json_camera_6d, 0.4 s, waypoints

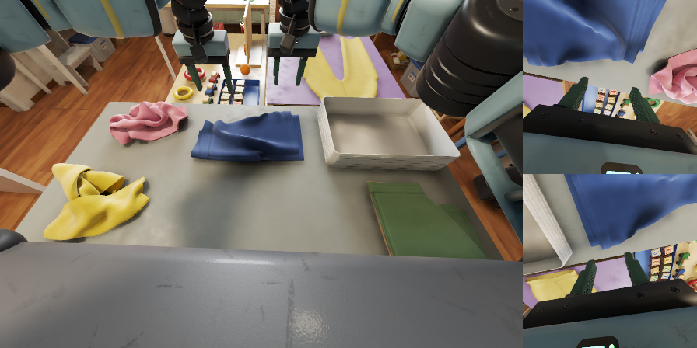R 72 -262 485, 0 43 90, -100 -2 2, 50. L -129 -243 479, 2 41 91, -100 -3 3, 73. Base. Camera 424, 0 -51 -86
{"right": {"position": [0.072, -0.262, 0.485], "rotation": [-0.027, 0.901, -0.433, -1.000, -0.022, 0.015], "gripper": 0.050}, "left": {"position": [-0.129, -0.243, 0.479], "rotation": [-0.038, 0.911, -0.410, -0.999, -0.027, 0.032], "gripper": 0.073}, "base": [0.000, 0.000, 0.000]}

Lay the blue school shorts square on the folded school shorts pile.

{"right": {"position": [0.049, -0.243, 0.505], "rotation": [-0.034, 0.929, -0.368, -0.999, -0.027, 0.026], "gripper": 0.050}, "left": {"position": [-0.099, -0.127, 0.441], "rotation": [-0.034, 0.986, -0.163, -0.999, -0.030, 0.030], "gripper": 0.050}, "base": [0.000, 0.000, 0.000]}
